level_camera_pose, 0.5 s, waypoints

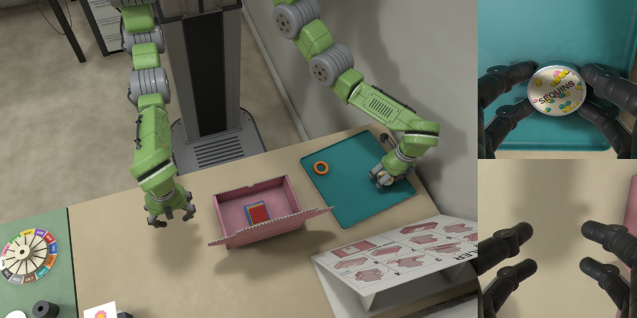R -164 906 334, 0 100 0, 96 0 29, 40, tips 19 -28 147, 18 28 147, -18 28 147, -18 -27 146. L 465 1027 501, 0 100 0, 91 0 42, 38, tips 18 26 147, 18 -28 146, -18 -27 146, -18 27 146. Base. Camera 1826, 1 88 48, 100 -1 0
R459726334500600500596500529040t500500500i500500500m500500500r500500500 L616757375500600500591500542038t500500500i500500500m500500500r500500500 B500500500

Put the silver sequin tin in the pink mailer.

Rr500499500 L616755375500600500591500542021t500489496i500516495m500516495r500485495
